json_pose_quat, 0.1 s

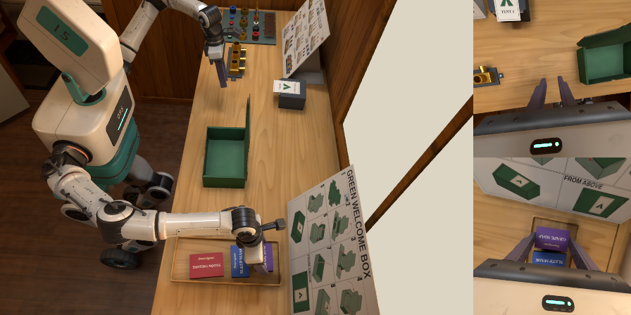R 664 -363 52, 27 3 -96, 11 -99 0, 84. L 461 261 183, 18 -7 -98, 7 -99 9, 30. Base. Camera 595 -702 1029, -4 58 -81, 99 11 2
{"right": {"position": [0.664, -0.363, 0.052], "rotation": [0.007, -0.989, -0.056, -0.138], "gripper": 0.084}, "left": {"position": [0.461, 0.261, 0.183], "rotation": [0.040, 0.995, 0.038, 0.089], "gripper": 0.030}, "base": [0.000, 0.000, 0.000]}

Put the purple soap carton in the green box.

{"right": {"position": [0.635, -0.344, 0.085], "gripper": 0.074}, "left": {"position": [0.461, 0.261, 0.182]}}
